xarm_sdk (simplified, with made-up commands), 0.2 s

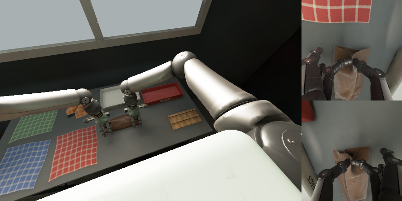R 491 -21 861, 1 0 -100, -100 0 -1, 0, tips 0 -11 142, 23 77 145, 0 6 142, -23 78 145. L 497 187 861, 1 0 -100, 100 0 1, 0, tips 0 11 142, 23 -78 145, 0 -6 142, -23 -78 145. Base. Head -18 54. Camera 126 -21 1545, 56 -18 -81, -31 -95 0
right.set_servo_cartesian([491.4, -20.8, 860.9, -179.6, -0.2, -90.0])
right.set_gripper_position(0)
right.move_thumb(0.0, -10.6, 142.2)
right.move_index(23.0, 77.4, 145.0)
right.move_middle(0.0, 5.9, 142.0)
right.move_ring(-23.0, 77.9, 145.3)
left.set_servo_cartesian([497.2, 186.5, 860.5, 179.6, 0.1, 90.1])
left.set_gripper_position(0)
left.move_thumb(0.0, 10.5, 142.2)
left.move_index(23.0, -78.1, 144.6)
left.move_middle(0.0, -5.9, 142.3)
left.move_ring(-23.0, -77.6, 144.8)
base.move(0.0, 0.0, 0.0)
head.move(-18.1, 53.9)

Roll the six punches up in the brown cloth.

right.set_servo_cartesian([488.8, -21.2, 865.9, -179.7, -0.2, -89.9])
right.move_thumb(0.0, 14.4, 127.0)
right.move_index(23.0, 78.1, 145.2)
right.move_middle(0.0, -29.0, 116.9)
right.move_ring(-23.0, 78.0, 145.1)
left.set_servo_cartesian([494.2, 186.2, 865.8, 179.7, 0.1, 90.1])
left.move_thumb(0.0, -15.3, 126.5)
left.move_index(23.0, -78.2, 144.4)
left.move_middle(0.0, 29.0, 116.7)
left.move_ring(-23.0, -77.4, 144.7)
base.move(0.2, 0.0, 0.0)
